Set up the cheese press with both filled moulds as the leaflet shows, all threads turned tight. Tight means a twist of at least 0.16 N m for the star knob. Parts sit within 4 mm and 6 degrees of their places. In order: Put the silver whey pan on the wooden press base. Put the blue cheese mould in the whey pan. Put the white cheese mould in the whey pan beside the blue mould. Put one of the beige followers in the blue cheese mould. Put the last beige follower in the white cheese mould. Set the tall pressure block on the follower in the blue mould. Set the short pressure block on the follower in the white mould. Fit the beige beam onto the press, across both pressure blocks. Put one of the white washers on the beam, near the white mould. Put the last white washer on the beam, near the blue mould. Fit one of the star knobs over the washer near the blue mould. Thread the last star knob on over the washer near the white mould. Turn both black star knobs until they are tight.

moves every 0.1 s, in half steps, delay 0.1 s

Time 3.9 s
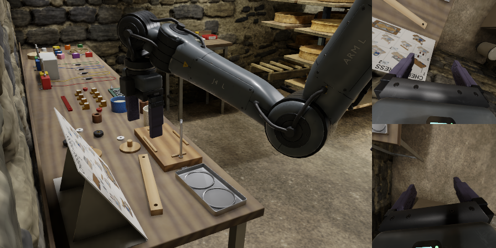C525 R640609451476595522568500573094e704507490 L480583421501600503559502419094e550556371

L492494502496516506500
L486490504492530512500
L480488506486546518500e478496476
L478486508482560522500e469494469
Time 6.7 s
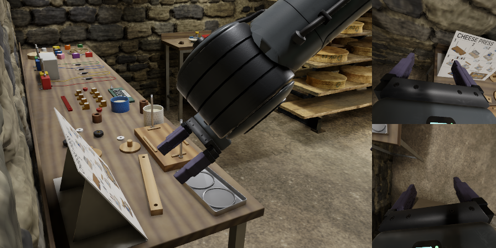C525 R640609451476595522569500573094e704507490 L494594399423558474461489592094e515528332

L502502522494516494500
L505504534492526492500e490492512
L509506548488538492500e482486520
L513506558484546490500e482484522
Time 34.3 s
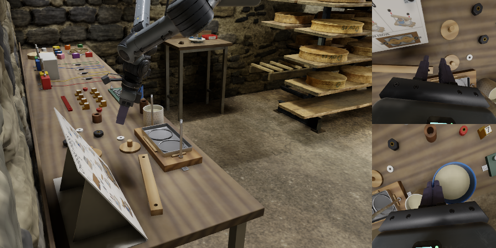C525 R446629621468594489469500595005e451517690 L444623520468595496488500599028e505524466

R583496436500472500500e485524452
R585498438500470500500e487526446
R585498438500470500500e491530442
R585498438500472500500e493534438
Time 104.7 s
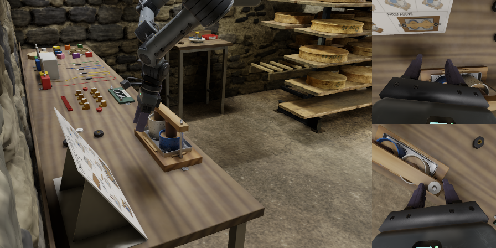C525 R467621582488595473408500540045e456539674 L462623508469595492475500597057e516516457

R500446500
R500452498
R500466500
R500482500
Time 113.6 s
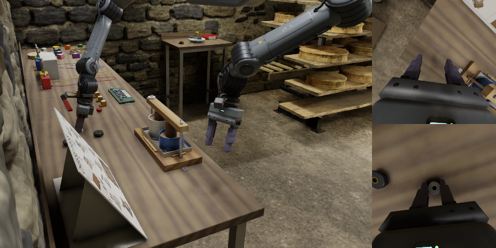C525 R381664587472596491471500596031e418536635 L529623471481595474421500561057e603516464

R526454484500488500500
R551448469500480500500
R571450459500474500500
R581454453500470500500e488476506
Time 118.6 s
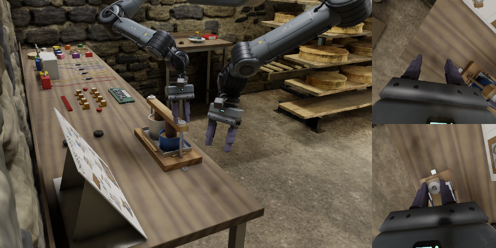C525 R501622516509595472404500471031e434543580 L529623471481595474421500561057e603516464

hold
hold
hold
R500484500
R496466502
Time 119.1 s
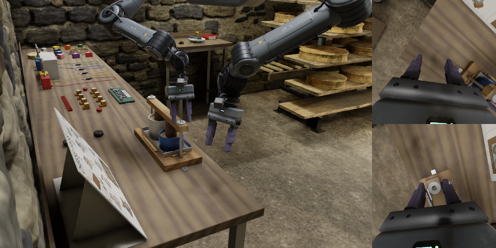C525 R501622516509595472404500471045e434543580 L529623471481595474421500561057e603516464

R472460507500508500500
R444466517500516500503
R420490525500522500500
R408518528500528500505
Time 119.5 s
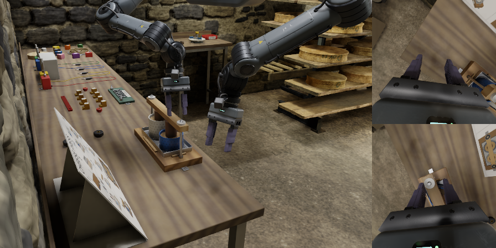C525 R492614519506595471402500479045e427539586 L529623471481595474421500561057e603516464

R403532530500530500500
R403532530500528500500
R403530530500528500500
R403532530500528500504
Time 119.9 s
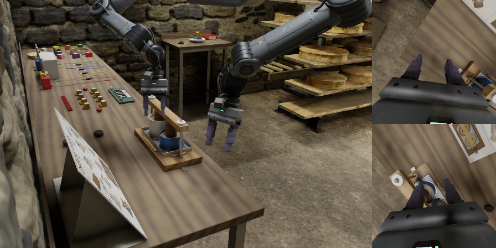C525 R473620524501595470400500499050e420538598 L529623471481595474421500561057e603516464

R403532532500528500500
R403530532500528502500
R401532530498528502500
R403532530498528500503
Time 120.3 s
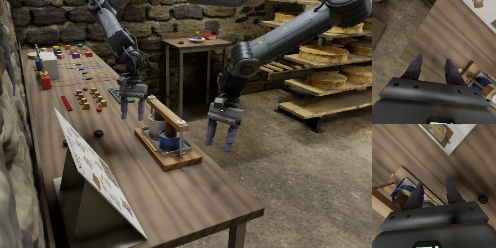C525 R451627531494596471402500521054e415535612 L529623471481595474421500561057e603516464

R403530532500530500500
R403530530500530500500
R403532532500528500500
R403530532500528500503
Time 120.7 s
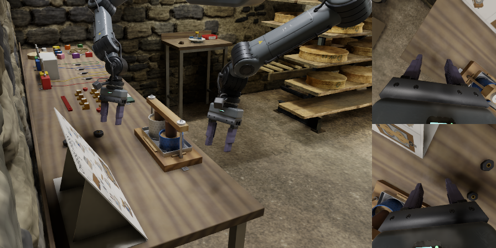C525 R426635539487595473411500545057e413532622 L529623471481595474421500561057e603516464

R403530530498528502500
R403530530498528502500
R405530534500528500500
R405530532500530500504
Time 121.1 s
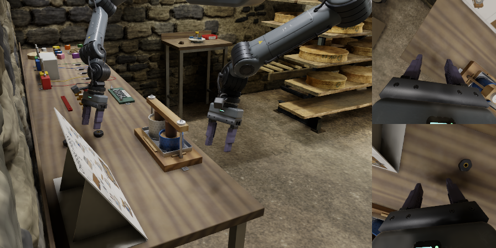C525 R407641545481595476421500561060e413532625 L529623471481595474421500561057e603516464

R409530530500528500500
R416526528500524502500
R434518521500520502500
R460514513500512500500
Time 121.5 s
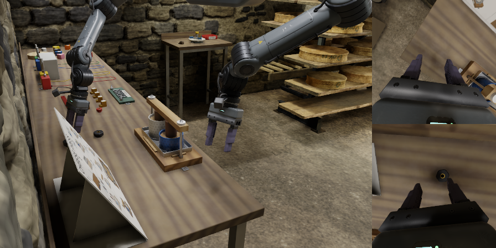C525 R386647551476595480435500576064e414533624 L529623471481595474421500561057e603516464

R482508506500506500500
R494502502
hold
hold
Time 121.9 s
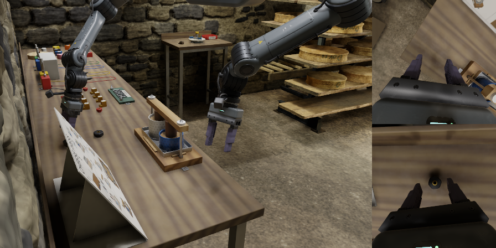C525 R381649553475595482440500580064e414534622 L529623471481595474421500561057e603516464

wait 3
R500516500
R500534500
R502548498
R502554498
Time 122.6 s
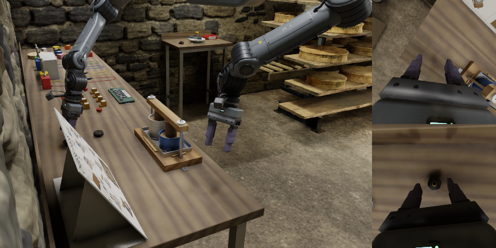C525 R381653553475595482440500580064e416536620 L529623471481595474421500561057e603516464

R500548500
R500536502
R500518502
R500506500
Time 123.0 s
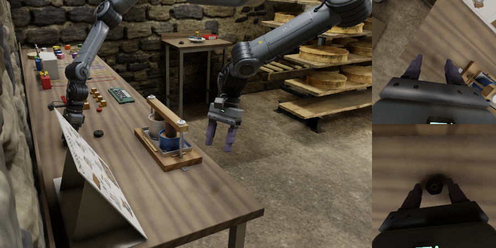C525 R381664553476595482440500580064e421543613 L529623471481595474421500561057e603516464

R498500500
R500500500500500500460
R500498500500500500460
R500498500500500500460
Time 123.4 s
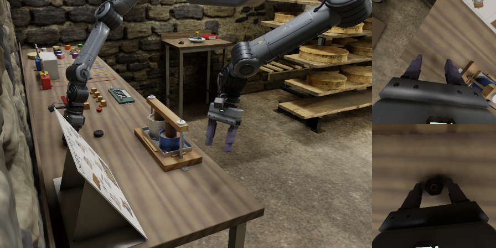C525 R381664553475595482440500580064e421543613 L529623471481595474421500561057e603516464

hold
R500500498500500500460
R500500500500500500460
R500500500500500500490
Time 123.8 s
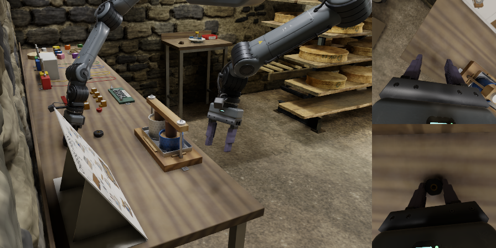C525 R381664553475595482440500580042e421543613 L529623471481595474421500561057e603516464

R500500500500500500490
R500500500500500500490
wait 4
R500484500
R508466498500498500500
R530452491500492500500
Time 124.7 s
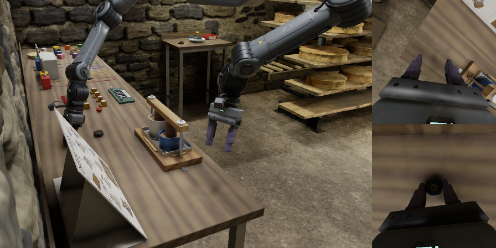C525 R382660553475595481440500580042e419540616 L529623471481595474421500561057e603516464

R558446485500484500500e475466536
R578448479500480500500
R588450476500478500500
R590450476500478500500
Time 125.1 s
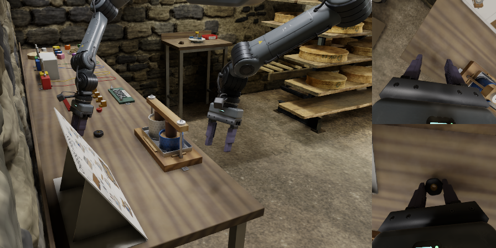C525 R395650549477595479431500572042e415535622 L529623471481595474421500561057e603516464

R590450478500478498500
R590452476500476498500
R590452476500476500500
R592452474500476500500
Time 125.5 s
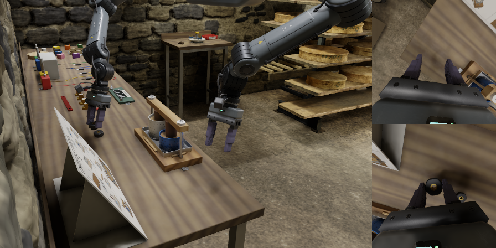C525 R418637544482595474418500557042e413531626 L529623471481595474421500561057e603516464

R592454474500476500500
R594456474502478500500
R596460476502478498500
R596464474500476498500
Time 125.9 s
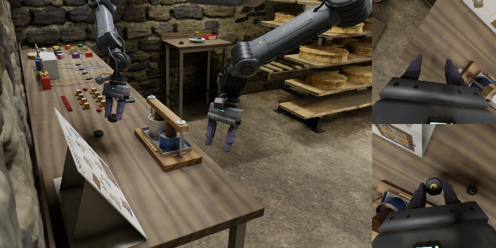C525 R436628539486595472410499543042e413532623 L529623471481595474421500561057e603516464

R596466474500474500500
R600470474500474500500e511514446
R600474474500476500500
R600476476500474500500
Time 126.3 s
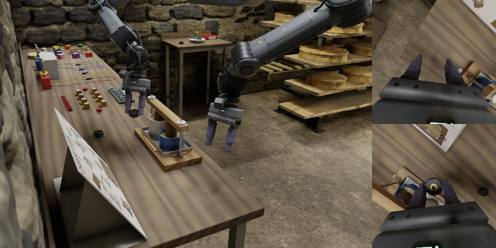C525 R461620533493595470403500522042e416536610 L529623471481595474421500561057e603516464

R602476474500474500500
R602478474500474500500
R600478474502474500500
R596480476502476498500
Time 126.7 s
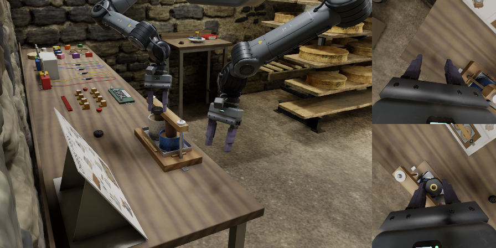C525 R481616528498595469400500504042e421540599 L529623471481595474421500561057e603516464

R590480478500478498500
R568484485500484500500
R542490489500490500500
R520496496500494500500
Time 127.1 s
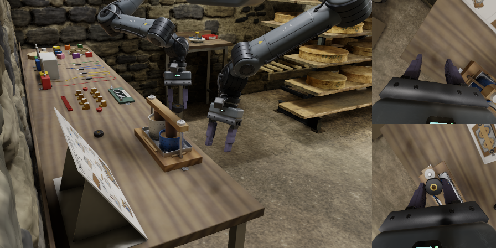C525 R499612524504595469401500489042e432543583 L529623471481595474421500561057e603516464

hold
hold
hold
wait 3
R502506488
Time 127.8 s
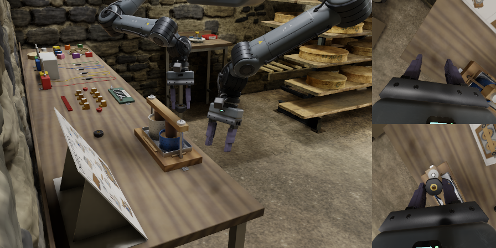C525 R499611524504595469401500488042e432543583 L529623471481595474421500561057e603516464

R504512476
R503516470
R501520472
R502520482
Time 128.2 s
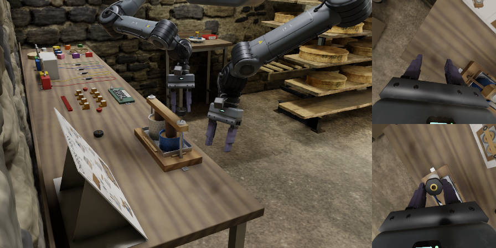C525 R500614519504595469401500488042e434543581 L529623471481595474421500561057e603516464

R502518494
R500512500
hold
hold
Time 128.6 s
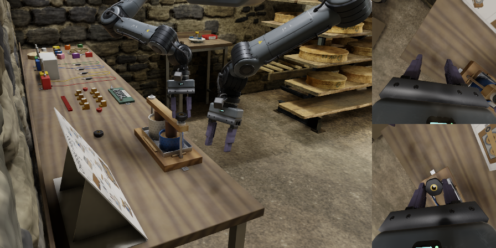C525 R500617517504595469401500488042e435544581 L528623472481595474421500561057e603516464

R500504500500508500500
R500504500500518500500
R500504500500526500500
R500504500500532500500
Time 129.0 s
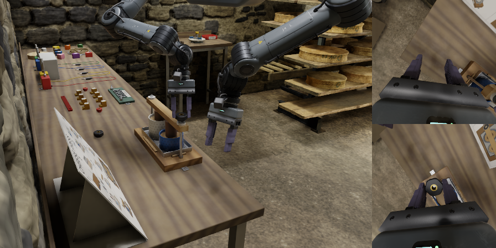C525 R500617517501595469400500497042e437546580 L529623471481595474421500561057e603516464

R500504500500536500500
R500504500500538500500
R500504500500538500500
R500504500500536500500e530508481
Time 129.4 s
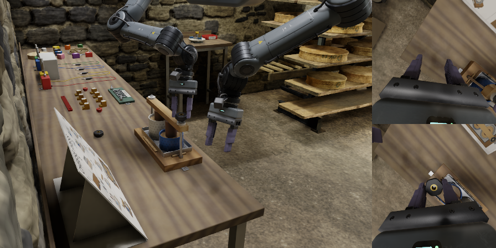C525 R500617517494595470402500521042e442549580 L529623471481595474421500561057e603516464

R502504500500536500500e519490464
R502504500500536500500e507458438
R500504500500530500500e499448438
R500502500500522500500e501458454
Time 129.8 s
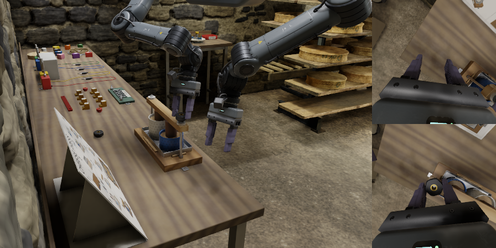C525 R500617517485595473413500549042e446543568 L528623471481595474421500561057e603516464

R500498500e499468468
R500494500e498474476
R500492500e498484486
hold
